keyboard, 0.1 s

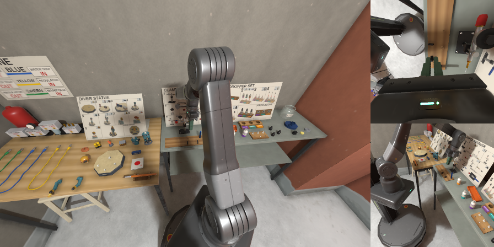R 36 558 573, -4 96 -27, -21 25 94, 7. Base. Head 36 42. Camera 681, 0 67 74, 100 0 0

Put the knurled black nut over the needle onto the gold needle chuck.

> d10 f2 w13 i2 e1 j6 x3
